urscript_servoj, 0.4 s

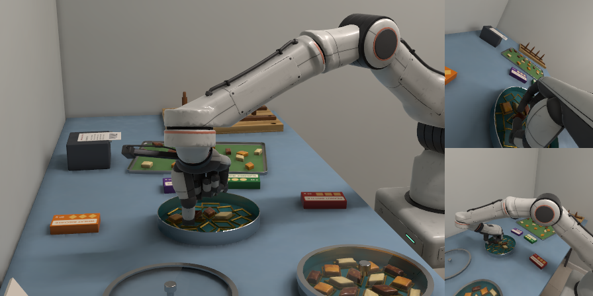R joints -22 46 67 -75 118 91, 670 91 24, -3 -13 -99, -22 -97 14, 6, tips 25 46 155, 26 84 157, 9 64 92, -14 59 82, -31 59 74. Torso joints 377. Base. Camera 777 1225 526, -14 -94 -30, -99 15 0
servoj([-0.3912, 0.7987, 1.1636, -1.3140, 2.0610, 1.5833])
rq_move(244)
set_thumb([0.025, 0.046, 0.155])
set_index([0.026, 0.084, 0.157])
set_middle([0.009, 0.064, 0.092])
set_ring([-0.014, 0.059, 0.082])
set_little([-0.031, 0.059, 0.074])
set_torso([0.377])
set_base([0.000, 0.000, 0.0000])

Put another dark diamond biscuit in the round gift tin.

servoj([-0.3950, 0.7952, 1.1808, -1.3068, 2.0363, 1.6041])
rq_move(255)
set_thumb([0.025, 0.050, 0.153])
set_index([0.026, 0.080, 0.155])
set_middle([0.009, 0.063, 0.092])
set_ring([-0.015, 0.060, 0.082])
set_little([-0.030, 0.058, 0.074])
set_base([0.000, 0.000, 0.0003])
